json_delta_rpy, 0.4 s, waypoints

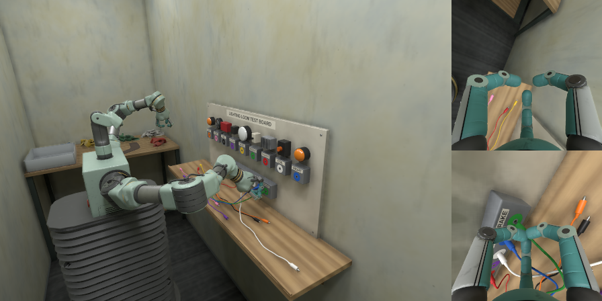R 605 -353 98, 72 -3 -70, -70 4 -72, 2, tips 0 -6 130, 9 2 132, -11 5 133. L 434 483 283, 29 51 -81, 40 71 58, 22, tips 0 19 133, 16 -10 133, -17 -9 133. Base. Camera 5 -1182 640, 44 84 -31, 88 -48 -4

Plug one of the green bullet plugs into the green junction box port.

{"right": {"position": {"x": 6.6, "y": -1.7, "z": 1.5}, "rotation": {"roll": -0.1, "pitch": -0.1, "yaw": 0.1}, "grip": 0.00, "thumb": {"thumb_x": 0.0, "thumb_y": 4.4, "thumb_z": -3.0}, "index": {"index_x": -13.0, "index_y": -4.1, "index_z": -7.9}, "middle": {"middle_x": 11.6, "middle_y": -5.6, "middle_z": -8.7}}, "left": {"position": {"x": 1.6, "y": -0.1, "z": -0.6}, "rotation": {"roll": -0.1, "pitch": 0.1, "yaw": 0.0}, "thumb": {"thumb_x": 0.0, "thumb_y": -0.1, "thumb_z": 0.0}, "index": {"index_x": -0.1, "index_y": 0.0, "index_z": 0.1}, "middle": {"middle_x": 0.2, "middle_y": -0.4, "middle_z": 0.1}}, "base": {"forward": 0.1, "left": 0.0, "turn_left": 0.0}}
